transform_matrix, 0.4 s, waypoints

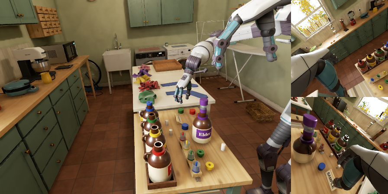R 649 -214 150, 0 0 -100, 83 56 0, 52, tips 21 22 153, 34 95 154, 9 95 155. L 650 378 550, 0 -1 -100, -100 0 0, 119, tips 22 14 152, 30 -130 154, 6 -130 154. Camera 925 804 664, -2 -91 -42, -100 6 -8
right matrix: -0.558 0.830 0.003 0.649 0.830 0.558 -0.003 -0.214 -0.004 0.001 -1.000 0.150; gripper: 0.052; thumb: 0.021 0.022 0.153; index: 0.034 0.095 0.154; middle: 0.009 0.095 0.155
left matrix: 0.000 -1.000 0.002 0.650 -1.000 0.000 -0.005 0.378 0.005 -0.002 -1.000 0.550; gripper: 0.119; thumb: 0.022 0.014 0.152; index: 0.030 -0.130 0.154; middle: 0.006 -0.130 0.154

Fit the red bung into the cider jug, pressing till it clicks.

right matrix: -0.503 0.864 -0.006 0.526 0.864 0.503 0.002 -0.236 0.004 -0.004 -1.000 0.043; thumb: 0.022 0.022 0.153
left matrix: 0.000 -1.000 0.001 0.651 -1.000 0.000 -0.004 0.378 0.004 -0.001 -1.000 0.550
